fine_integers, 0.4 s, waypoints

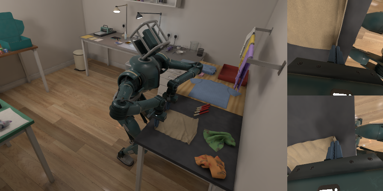R 278 -225 784, 1 3 -100, -100 1 -1, 2. L 266 0 780, 1 -4 -100, -100 1 -1, 2. Base. Camera 576 -1010 1592, -39 73 -57, 86 50 6
27796,-22513,78406,-21900,22127,244,186,26619,26,77990,21988,-22107,479,175,0,0,0

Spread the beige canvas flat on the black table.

28563,-22645,79719,-21906,22133,244,0,27503,94,79193,21992,-22109,446,0,-8,1,0
